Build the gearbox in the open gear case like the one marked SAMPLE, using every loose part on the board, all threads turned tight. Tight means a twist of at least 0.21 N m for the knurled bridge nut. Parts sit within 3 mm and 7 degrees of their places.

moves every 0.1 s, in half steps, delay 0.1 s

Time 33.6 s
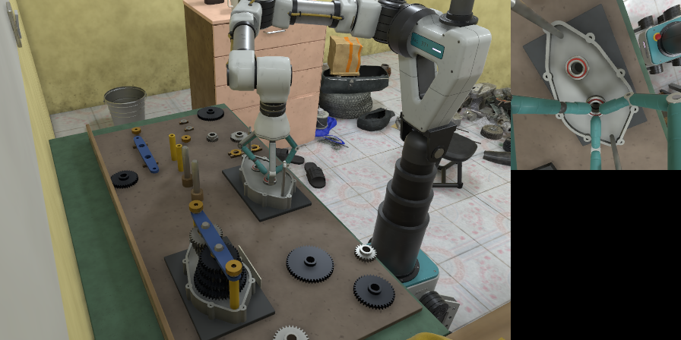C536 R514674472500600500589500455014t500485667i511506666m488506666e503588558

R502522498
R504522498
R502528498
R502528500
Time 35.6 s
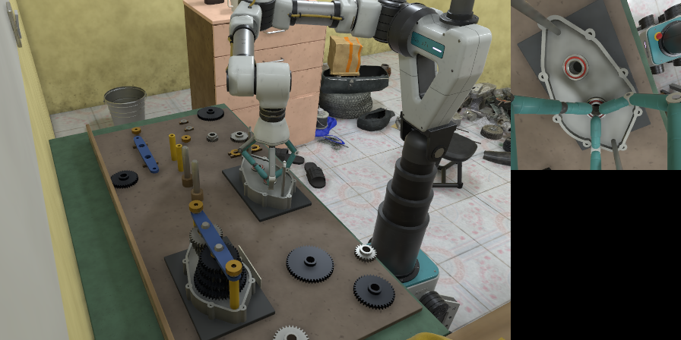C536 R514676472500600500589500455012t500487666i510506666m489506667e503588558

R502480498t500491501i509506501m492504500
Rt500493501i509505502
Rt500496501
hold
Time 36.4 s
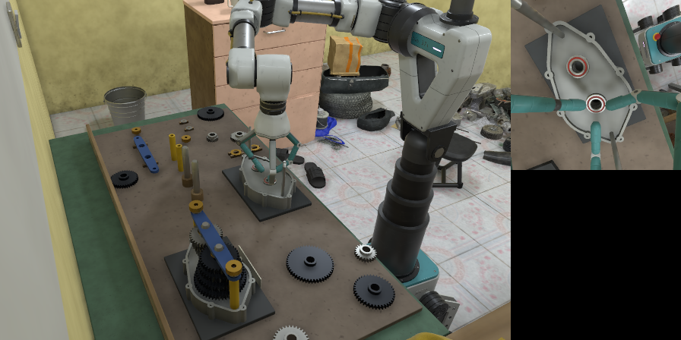C536 R513669472500600500589500455028t500479667i518510667m482510667e503585559

R502406498t500505498i495497498m505497498
R490410495t500498501i502501501m498501501
R474428496
R444456492500502500500t500497502i503502502m497502502
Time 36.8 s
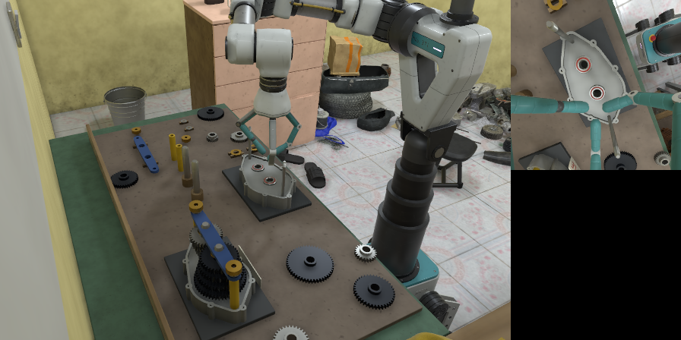C536 R512655471500600500589500455026t500480667i517510666m483509666e504578559

R415478485500504500500
R391494482500506500500
R377500480500508500500
R371500480500508502500
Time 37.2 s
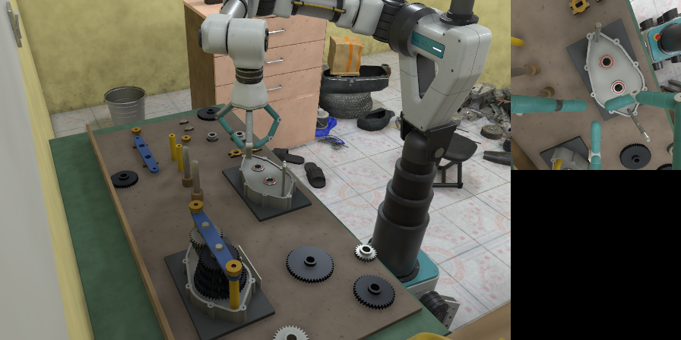C536 R495653469501600500588500452028t500479668i518510668m482510668e504579557

R373500480500508502500
R385504481500508502500
R403508484
R429510488500504502500
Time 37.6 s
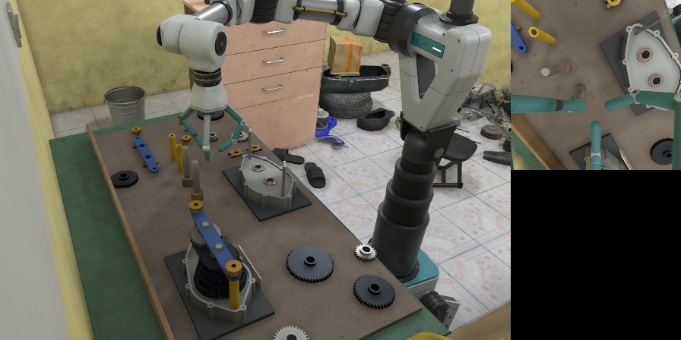C536 R475654465501600500586499449028t500479668i518510668m482510668e505582549

R452510492
R476506496
hold
hold
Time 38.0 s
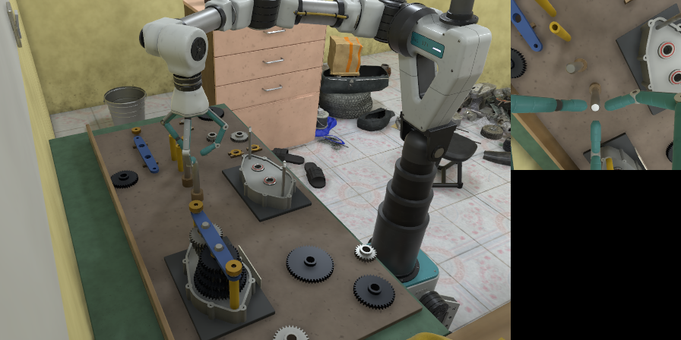C536 R468655465501600500585500448028t500479668i518510668m482510668e505583546

hold
R502510496
R504526496
R504540496
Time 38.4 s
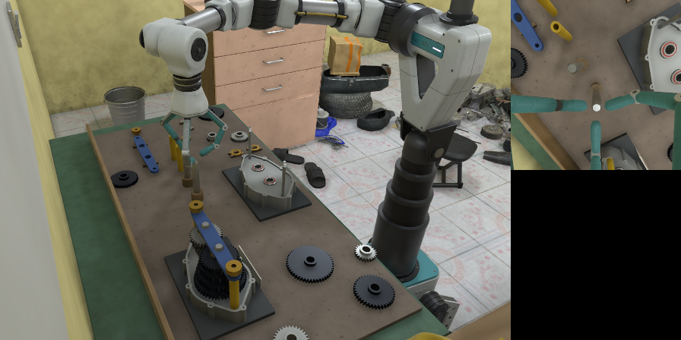C536 R468657464500600500585500448028t500479668i518510668m482510668e505584546

R504544498
R504538500
R504528500
hold
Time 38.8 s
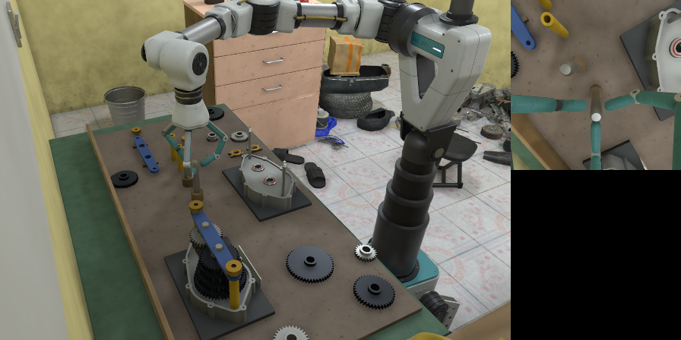C536 R468664464500600500585500448028t500479668i518510668m482510668e505588546

hold
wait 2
Rt500505500i496497500m504498500
hold
Rt500505500i496497500m504498500
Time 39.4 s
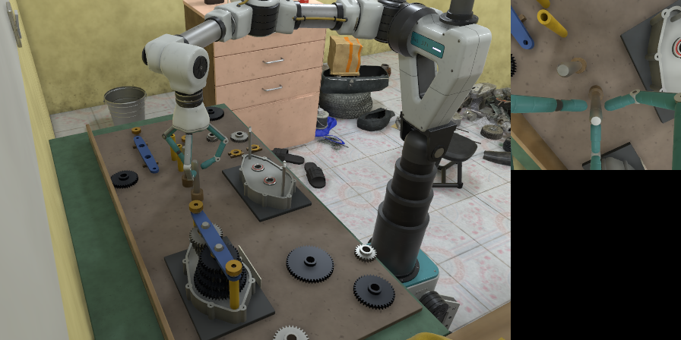C536 R468665464500600500585500448024t500482668i516509668m484509668e505588546

Rt500505500i495498500m504497500
Rt500502499i498499499m502499499
Rt500504497i495497497m505497497
Rt500506496i493496496m507496496
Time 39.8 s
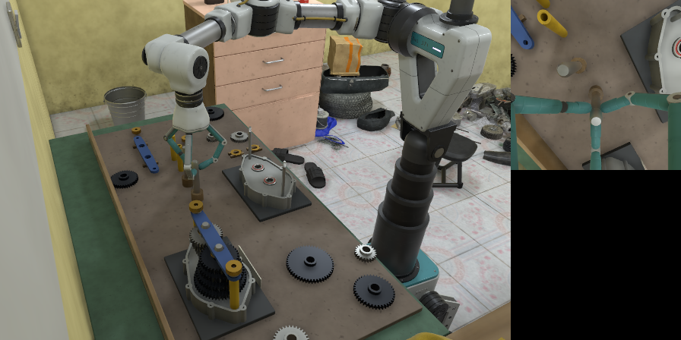C536 R468665464500600500585500448015t500486667i512507667m488507667e505588546

R502498498
R502492498t500504498i494497497
R502480498
R504462500
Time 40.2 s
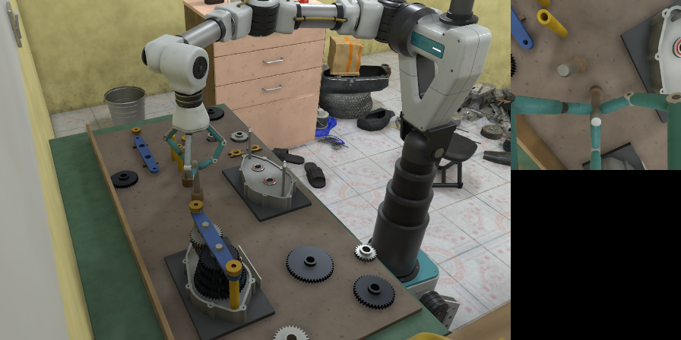C536 R468665464500600500585500448012t500488666i511506667m489506667e505588546

R506442500
R518434503
R534438505
R562450509
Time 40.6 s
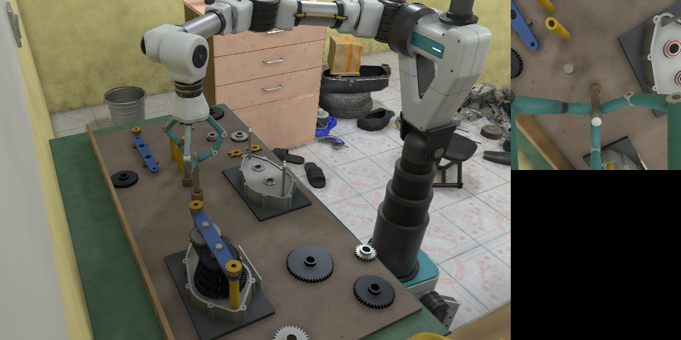C536 R469656464500600500585500448012t500488666i511506667m489506667e505583547

R587462513e497470540
R609470516
R621474519
R625476522
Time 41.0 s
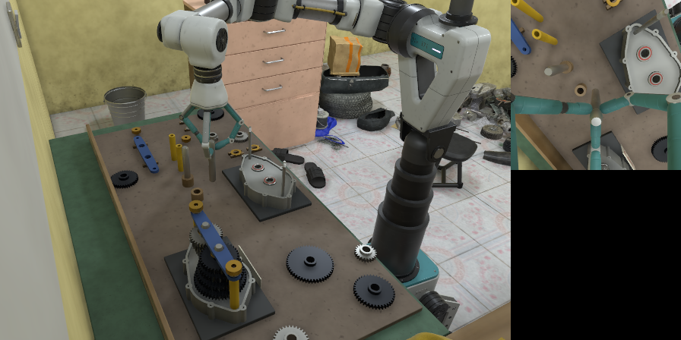C536 R483650467500600500585500448012t500488666i511506667m489506667e505578555

R627482522
R619488519
R605494516
R583500512
